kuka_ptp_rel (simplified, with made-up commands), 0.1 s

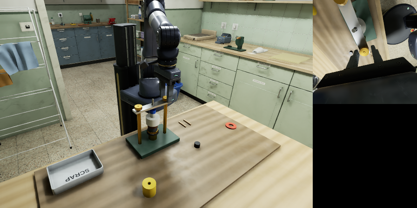R joints 38 27 72 0 81 -112, 426 -287 1026, 0 0 -100, -96 28 0, 38. Torso joints 436. Base. Camera 849 -804 1360, -59 65 -48, 73 68 1

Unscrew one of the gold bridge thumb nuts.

PTP_REL {A1 0.04, A2 -0.07, A3 0.11, A4 -0.04, A5 0.00, A6 11.53}
